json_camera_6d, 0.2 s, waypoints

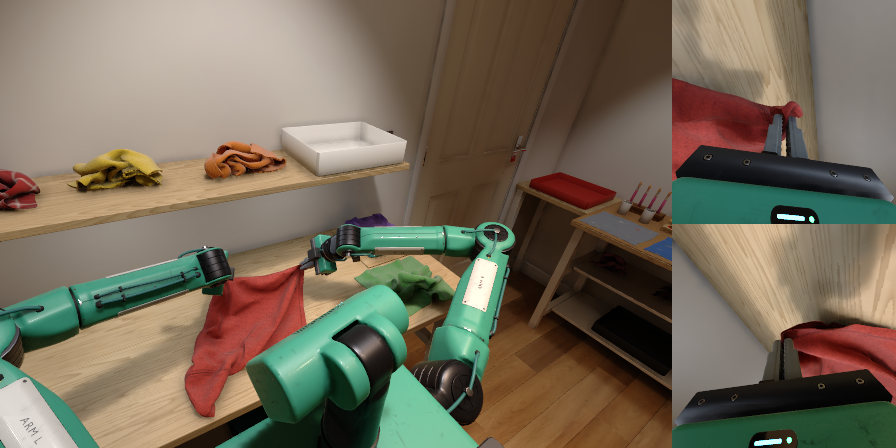R -99 131 1058, -65 40 65, 18 91 -38, 3. L -330 147 942, -26 24 94, 6 -96 26, 7. Base. Camera 757, 7 -86 -51
{"right": {"position": [-0.099, 0.131, 1.058], "rotation": [0.742, 0.131, 0.657, 0.180, 0.906, -0.383], "gripper": 0.003}, "left": {"position": [-0.330, 0.147, 0.942], "rotation": [-0.964, -0.124, -0.235, 0.059, -0.963, 0.264], "gripper": 0.007}, "base": [0.000, 0.000, 0.000]}

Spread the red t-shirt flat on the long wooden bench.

{"right": {"position": [-0.107, 0.132, 1.097], "rotation": [0.759, 0.096, 0.644, 0.201, 0.906, -0.372], "gripper": 0.005}, "left": {"position": [-0.340, 0.150, 0.985], "rotation": [-0.964, -0.109, -0.242, 0.038, -0.959, 0.281], "gripper": 0.006}, "base": [0.000, 0.000, 0.000]}
